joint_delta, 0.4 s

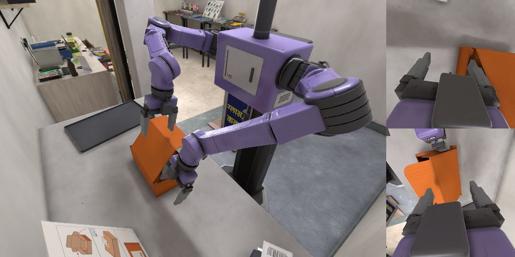R joints 108 13 78 89 -56 -95 12, 517 29 1046, 23 1 -97, 97 3 23, 90. L joints 113 39 43 107 -93 -42 86, 548 163 888, 38 -16 -91, -2 -99 17, 94. Torso joints 781. Base. Camera 694 530 1465, -42 -66 -63, -84 54 0

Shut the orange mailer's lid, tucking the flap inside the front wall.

R478515488562455526541500 L485486496487489501509500 B500500500
